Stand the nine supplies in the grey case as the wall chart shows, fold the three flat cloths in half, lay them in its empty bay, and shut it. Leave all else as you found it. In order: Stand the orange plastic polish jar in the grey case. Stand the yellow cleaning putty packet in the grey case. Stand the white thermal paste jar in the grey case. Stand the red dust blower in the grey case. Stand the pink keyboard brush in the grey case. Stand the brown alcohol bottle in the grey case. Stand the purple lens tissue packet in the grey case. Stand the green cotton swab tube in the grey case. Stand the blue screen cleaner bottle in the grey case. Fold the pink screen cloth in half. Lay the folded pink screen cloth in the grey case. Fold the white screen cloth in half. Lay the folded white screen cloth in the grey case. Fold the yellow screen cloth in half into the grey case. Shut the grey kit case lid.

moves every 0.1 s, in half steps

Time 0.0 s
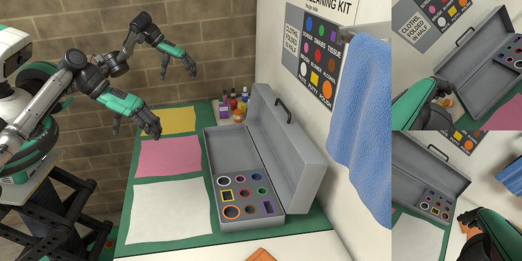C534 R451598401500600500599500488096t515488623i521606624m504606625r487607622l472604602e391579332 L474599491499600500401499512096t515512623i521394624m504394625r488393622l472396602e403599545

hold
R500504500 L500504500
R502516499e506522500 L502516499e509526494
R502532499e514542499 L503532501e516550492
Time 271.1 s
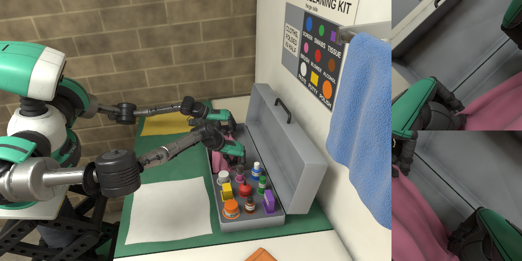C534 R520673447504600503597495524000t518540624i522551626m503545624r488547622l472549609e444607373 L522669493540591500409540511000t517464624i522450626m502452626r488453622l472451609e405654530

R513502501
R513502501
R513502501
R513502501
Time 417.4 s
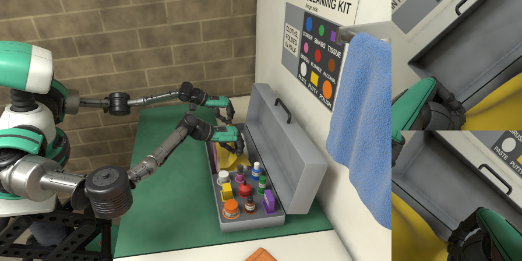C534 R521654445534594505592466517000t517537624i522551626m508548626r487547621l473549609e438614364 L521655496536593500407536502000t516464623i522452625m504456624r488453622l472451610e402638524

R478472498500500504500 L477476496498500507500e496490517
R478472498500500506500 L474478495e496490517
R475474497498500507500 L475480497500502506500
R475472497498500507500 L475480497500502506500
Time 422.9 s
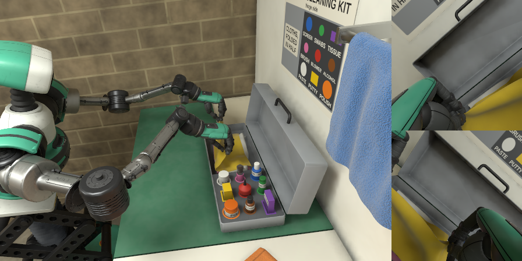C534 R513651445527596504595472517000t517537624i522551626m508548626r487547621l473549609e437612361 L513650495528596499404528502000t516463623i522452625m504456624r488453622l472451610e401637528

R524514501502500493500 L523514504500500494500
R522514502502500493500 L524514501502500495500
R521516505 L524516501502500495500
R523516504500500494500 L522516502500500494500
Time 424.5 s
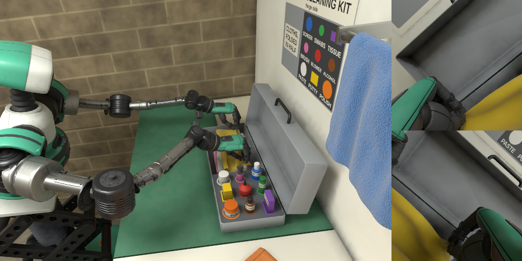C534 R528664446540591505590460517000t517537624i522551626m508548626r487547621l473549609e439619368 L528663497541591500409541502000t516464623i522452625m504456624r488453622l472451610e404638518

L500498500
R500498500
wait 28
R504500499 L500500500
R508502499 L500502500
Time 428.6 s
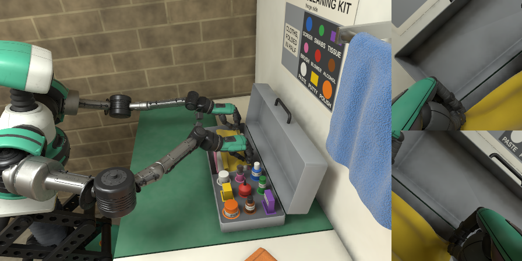C534 R530665446540591505590460517000t516537624i519552626m505548625r487548622l472550609e439620370 L528664497541591500409541502000t517463623i522451625m505454624r488452622l472450610e404638518

Rt499492500i501514500m498519501r499520501l498519501 L500494500t499508501i500484501m499481502r499480501l498480501
R500496500t499483501i502518500m499522501r500520500l500520500 Lt498517502i499480501m499479502r500479500l500479500
R500496500t499480501i500517499m500516499r501512499 L498496501t499520502i499482500m500485500r501487499l501486499
Rt499489501i500511500m500510499r501509499l501509499 L498496501t499511500i499488499m500488499r501492499l502493499
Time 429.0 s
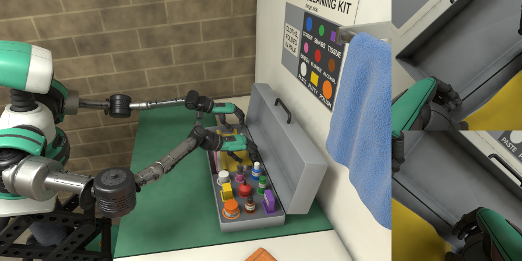C534 R530664446540591505590460517034t515521624i521570625m504569625r487569622l472571609e439619369 L528663497541591500409541502032t515479625i521431626m504433625r488430622l472428610e404638518

R500496500i500505500m500505500l501506500 Lt500503499m500493500l501495499
R498496501r500503500 L500496500i500498500
R498494501t500501500 L500496500
L499496498
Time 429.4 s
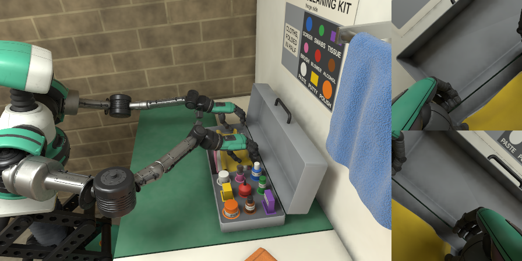C534 R530663446540591505590459517038t515520625i521573625m504573626r487574622l472576610e439619369 L528663497541591500409541502037t515479624i521427625m504427625r488427621l472424609e404638518

R500496500 L499496498t500500501
L500496500
hold
hold
hold
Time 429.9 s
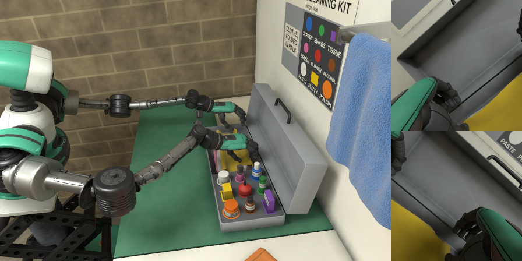C534 R530663446540591505590460517038t515521625i521573625m504573626r487574622l472576610e439619369 L528662497541591500409541502037t515480625i521427625m504427625r488427621l472424609e405637518

R498488501 L500490500498500501500
R497476499503500501500 L500478500
R499462496 L500464500496500501500
R497454497504500500500 L496456501495500504500
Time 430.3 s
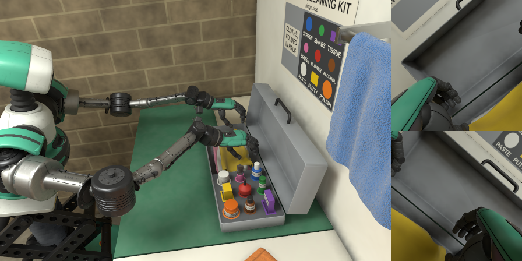C534 R530658445540592507590460516038t515521625i521573625m504573626r487574622l472576610e439617368 L528657497540592498408540502037t515480625i521427625m504427625r488427621l472424609e405636518

R497442499504502500500 L489450504496500506500
R497434497504502500500 L479448506496500506500e497482525
R499428498 L464456508498500507500
R499428496500502500500 L451462511500502511500
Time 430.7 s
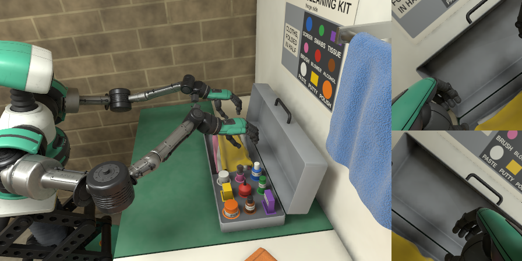C534 R530644445540591509590459514038t515521625i521573625m504573626r487574622l472576610e439613367 L523648498536593497407536501037t515479625i521427625m504427625r488427621l472424609e405633523

R499428498499504498500 L442470512501502513500
R499428498499504498500 L440470511499502513500
R499430498499504498500 L440470511499504513500
R499430498 L442470510501504513500
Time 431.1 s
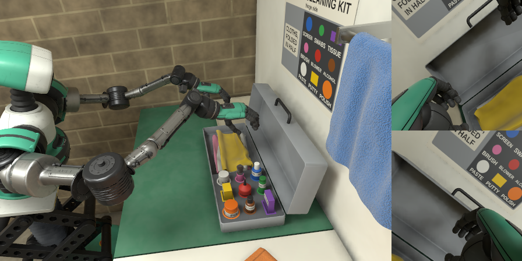C534 R530630444541591507590458512038t515521625i521573625m504573626r487574622l472576610e439607368 L510642501528596496404528503037t515479625i521427625m504427625r488427621l472424609e400633531

R499438498500502500500 L448474510501502513500
R499446498497502499500 L456478509500502511500
R499460498 L465482505499502509500
R500470500500502500500 L475488503500502506500
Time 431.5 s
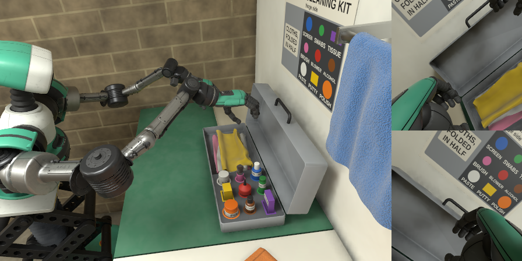C534 R530620444542591506590458511038t515521625i521573625m504573626r487574622l472576610e439602369 L502638502521598496402521504037t515479625i521427625m504427625r488427621l472424609e397633536

R500484500 L487494501
hold
hold
hold
R504496499499500498500t500504500i500498500m500497500r500497500l500499500 L493498503
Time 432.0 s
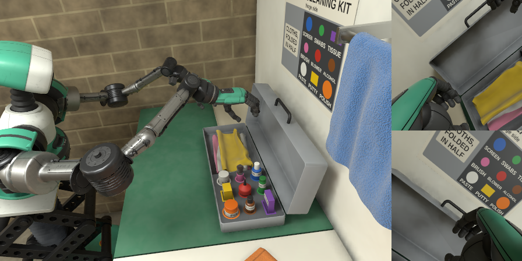C534 R530618444541591506590458511038t515521625i521573625m504573626r487573622l472576610e439601369 L501637502520598496402521504037t515479625i521427625m504427625r488427621l472424609e397632536

R508490499499502496500t500506500i500496500m500494500r500495500l500496500 L483498507
R513484501500502496500i500496500r500495500 L474498510
R519478503500502494500t500504500i500496500m500495500r500496500l500496500 L466500511500502500500
R523472504501502491500t500501500i500500501m500499500l500495500 L456500515
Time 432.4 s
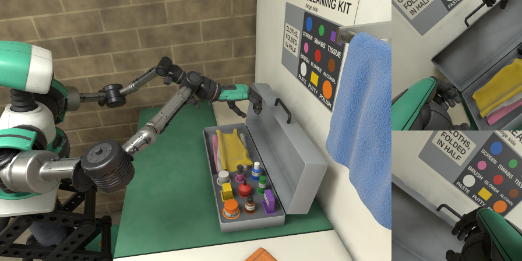C534 R533615444545589505589455510026t515527625i521569625m504567626r487567622l473571610e440601371 L495637504521598496402521505037t515479625i521427625m504427625r488427621l472424609e394634539

R527470502501502491500t500506498i500497499m500498499 L451500517500502500500
R529470502501502491500t500501500i500498500m500499500r500499500l500499500 L449498518500504500500e463506536
R531474503501502491500i500497500l500499500 L449500518e460504535
R533480502501504491500 L447500519
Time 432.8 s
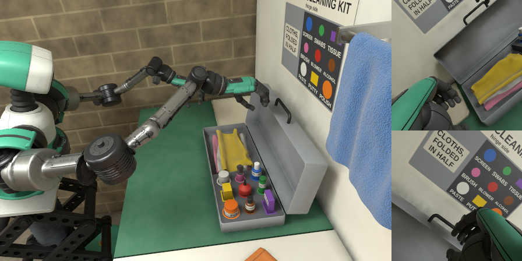C534 R540609445550587505586450508023t515528624i521566625m504566626r488566621l473568610e440599376 L484637508521598496403521507037t515479625i521427625m504427625r488427621l472424609e386636547

R536486503501502491500t500499500 L447500519498504501500
R538496502499502492500 L448502521500504500500
R539502502500502494500 L451504522500504500500
R540506503502502493500 L451508522499504498500
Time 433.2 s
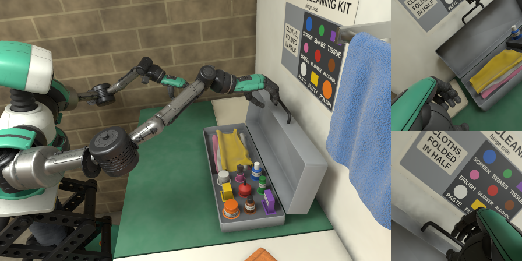C534 R548609445554584504584446507023t515528624i521566625m504565626r488566621l473568610e441599382 L474638513522598495403522509037t515479625i521427625m504427625r488427621l472424609e376638553

R540506503502502493500 L451508522499504498500
R536506503 L456506520499504498500
R531504503500500496500 L464504517499504498500
R524504501500500496500 L472504511
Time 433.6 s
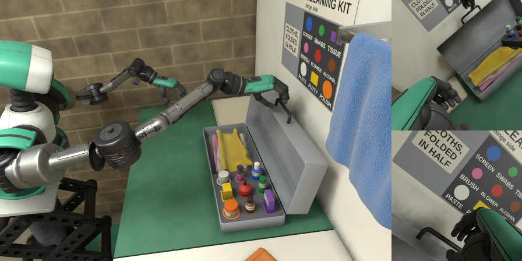C534 R555610446556582504582443506023t515528624i521566625m504565626r488566621l473568610e441600390 L465639516524597494404524512037t515479625i521427625m504427625r488427621l472424609e366638558

R517502500 L480502508500502500500
L489500504
R502500499
hold
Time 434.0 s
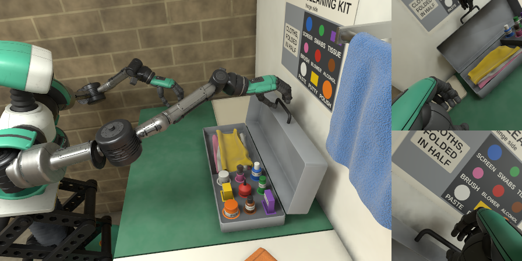C534 R557610446557582504582443506023t515528624i521566625m504565626r488566621l473568610e441600393 L463640517524597494404524512037t515479625i521427625m504427625r488427621l472424609e362638560

hold
R502502499
R506506500
R509510501
R512512502
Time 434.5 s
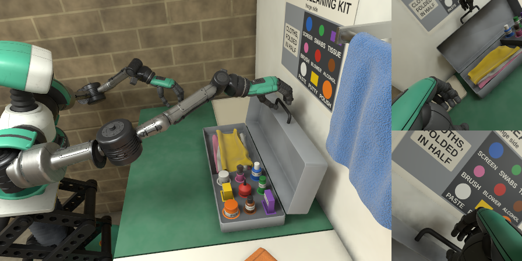C534 R558612446557582504582443506023t515528624i521566625m504565626r488566621l473568610e441600395 L463640517523597494404524512037t515479625i521427625m504427625r488427621l472424609e362638559

R513514501501502497500
R513516501
R511512500
R507508502
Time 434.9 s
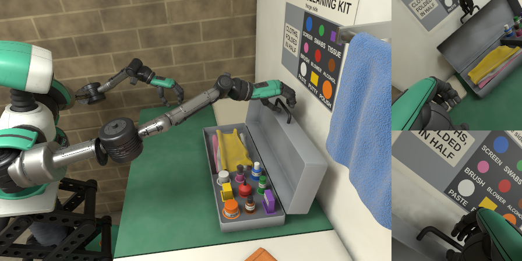C534 R561615446558582504581442505023t515528624i521566625m504565626r488566621l473568610e441602399 L463640517523597494404524512037t515479625i521427625m504427625r488427621l472424609e362638559

hold
R502500499
hold
hold
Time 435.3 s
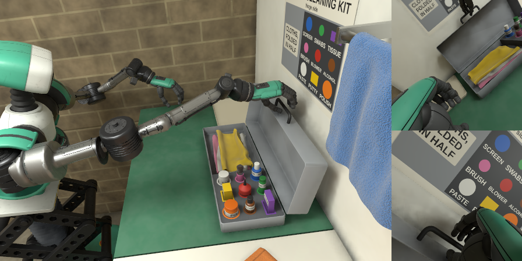C534 R562615446558581504581442505023t515528624i521566625m504565626r488566621l473568610e441602401 L463640517523597494404524512037t515479625i521427625m504427625r488427621l472424609e362638559

Rt500503500i500497500m500497500r500497500l500497500
Rt500505500i500495500m500494500r500495500l500494500
Ri500494500r500495500l500494500
Rt500504500i500494500m500494500r500495500l500494500
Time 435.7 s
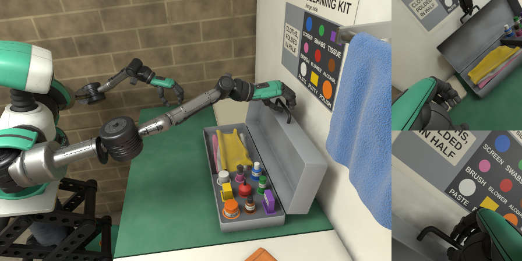C534 R562615446558581504581442505013t515532624i521560626m504560626r488561622l473562610e441602401 L463640517523597494404524512037t515479625i521427625m504427625r488427621l472424609e362638559

Rt500504500i500494500m500494500r500495500l500494500
Rt500504500i500494500m500494500r500495500l500494500
Rt500499500i500494500m500494500r500495500l500494500
Rt500504499i500498499m500499499r500493500l500495499
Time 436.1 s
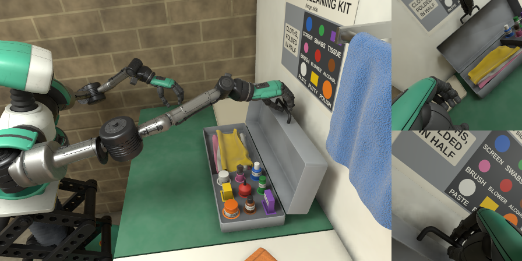C534 R562615446558581504581442505006t515534625i521554626m504554626r487556622l472555610e441602400 L463640517523597494404524512037t515479625i521427625m504427625r488427621l472424609e362638559

Rt501511497i500496498m500498498
Rt502518494i499493496m500497497r500497499l500498500
Rt502518494m500496498r501495498
R498498501i499492497m500495498l500498500
R498498501
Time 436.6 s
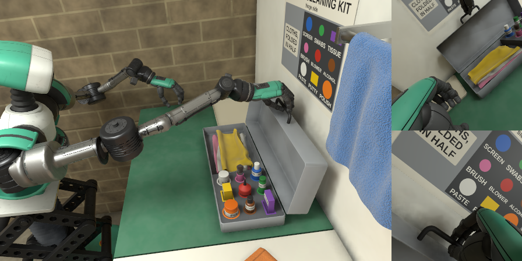C534 R562616446558581504581442506002t515536624i521553625m504553625r487554623l472551609e441602401 L463640517523597494404524512037t515479625i521427625m504427625r488427621l472424609e362638559

R497500499
hold
R497502499
hold
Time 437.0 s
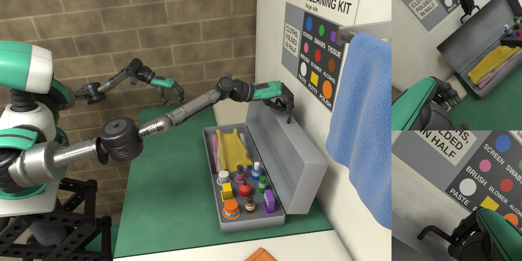C534 R562616446558581504581442506002t515537624i521553625m503554625r487554623l472550609e441602400 L463640517523597494404524512037t515479625i521427625m504427625r488427621l472424609e362638559

Rt501516494r501494497
R498502501
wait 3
R493500498501500502500
R487500499
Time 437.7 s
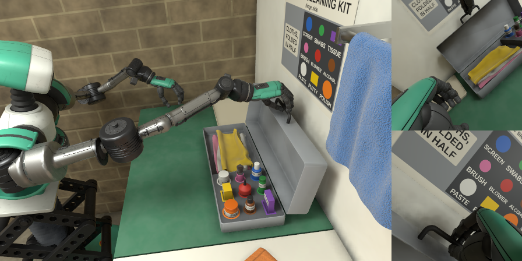C534 R561616446558581504581442506002t515537624i521554625m503554625r487555623l472551609e441602399 L463640517523597494404524512037t515479625i521427625m504427625r488427621l472424609e362638559

R480498499
R475496497503500501500
R467496498
R462496496
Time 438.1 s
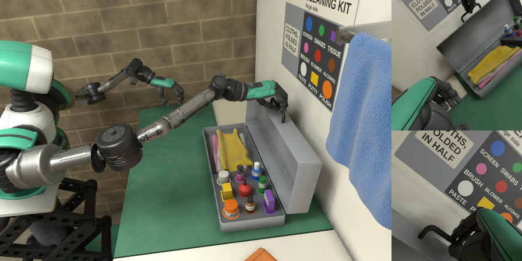C534 R556614446558581504581442506002t515537624i521554625m503554625r487554622l472551609e442602391 L463640517523597494404524512037t515479625i521427625m504427625r488427621l472424609e362638559

R460496497501500504500
R460498497
R460500497
R460500497
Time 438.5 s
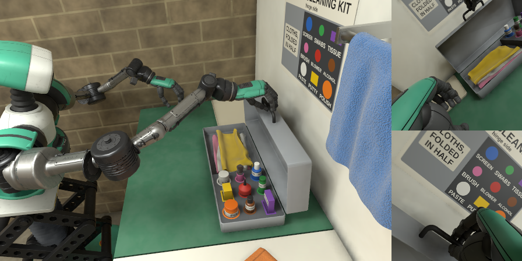C534 R548613445557582504582442507001t515537624i521553625m504553625r487554622l472551609e441601382 L463640517523597494404524512037t515479625i521427625m504427625r488427621l472424609e362638559

R460502497t501514495m501496498r501493497l500498499
R460502497
R460504497
R462506496501502504500
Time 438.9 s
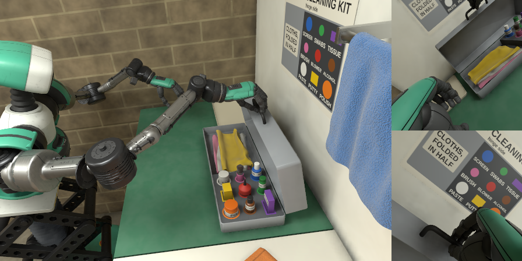C534 R541613445557582504582442507000t515537624i520552625m504553625r487553622l472551609e440601375 L463640517523597494404524512037t515479625i521427625m504427625r488427621l472424609e362638559

R462506496
R462506496i500494498m500498499
R462508496l501498500
R462510496i500495498
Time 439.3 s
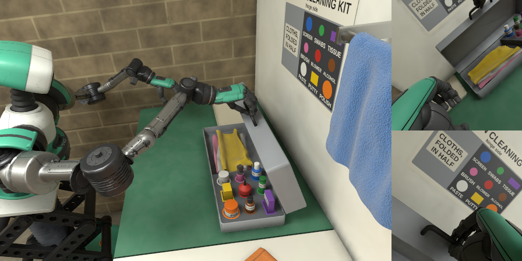C534 R532615444557582504582443506000t515537624i521552625m504552625r487553622l472551609e439602369 L463640517523597494404524512037t515479625i521427625m504427625r488427621l472424609e362638559

R462510496
R464510497501500502500t500515495
R468510495r501494497
R473508496m500499500
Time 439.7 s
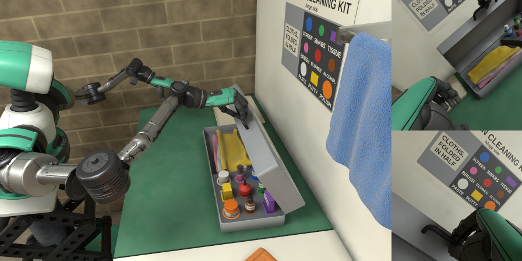C534 R525617444556583504582444507000t515537624i521552625m504552625r487553622l472550610e438603365 L463640517523597494404524512037t515479625i521427625m504427625r488427621l472424609e362638559

R480506497
R484504498
hold
hold
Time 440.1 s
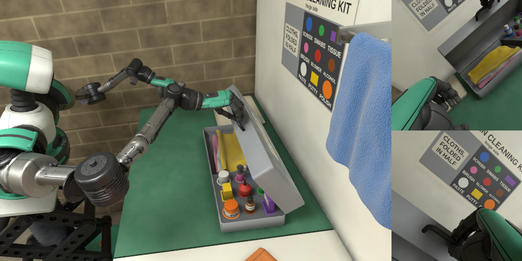C534 R523618444556583503582444507000t515537624i521551625m504552625r487553621l472550609e437603363 L463640517523597494404524512037t515479625i521427625m504427625r488427621l472424609e362638559

hold
R497498499503500501500i500496499
hold
Rl501498499
Ri499496498
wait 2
R495500498503502501500
R488502498
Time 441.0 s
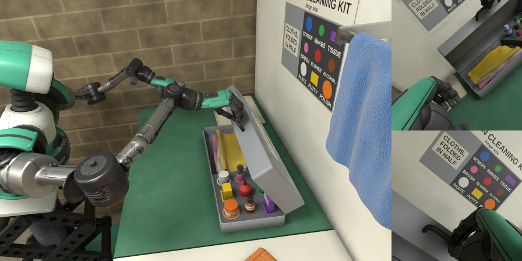C534 R522619444556583504583444506000t515537624i521551625m504552625r487553621l472550609e437603363 L463640517523597494404524512037t515479625i521427625m504427625r488427621l472424609e362638559

R481506497
R477508496l502498499
R471510497503502501500i500497499
R468514495
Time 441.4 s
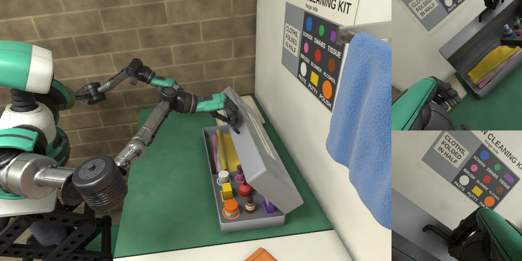C534 R517621443555583504583445506000t515537624i521552625m504552625r487553621l472550609e437604361 L464640517523597494404524512037t515479625i521427625m504427625r488427621l472424609e362638559

R466516496
R466518496
R467518498l501498499
R469518497
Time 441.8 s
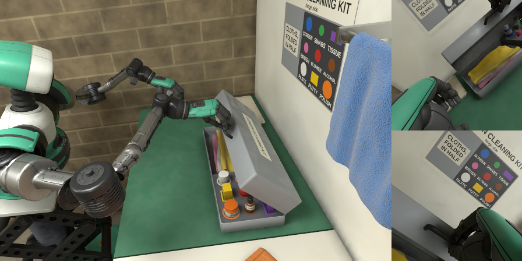C534 R511625443555583504583444506000t515537624i521551625m504552625r487553621l473551609e436605359 L464640517523597494404524512037t515479625i521427625m504427625r488427621l472424609e362638559

R469520497503500503500
R469522497m500497498
R469522497
R469522497
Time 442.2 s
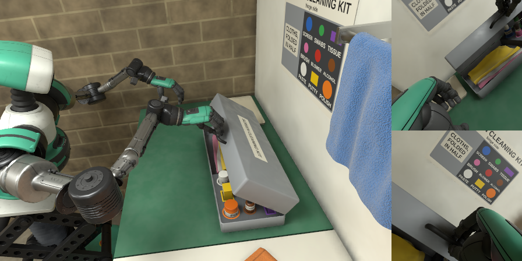C534 R506631442555584504583445506000t515537624i521551625m504551624r487552621l473551609e435607356 L464640517523597494404524512037t515479625i521427625m504427625r488427621l472424609e362638559

R471522498501502502500i500498499
R471524498m500499499
R471524498l500498499
R471526498503500501500
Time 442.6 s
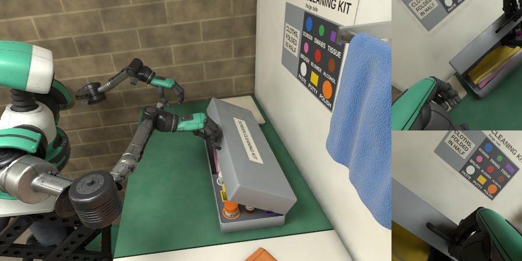C534 R501637442554584503584446506000t515537624i521551624m504551624r487552621l473551609e434610355 L464640517523597494404524512037t515479625i521427625m504427625r488427621l472424609e362638559

R473526498m500498499
R474526500
R476528499
R476528499
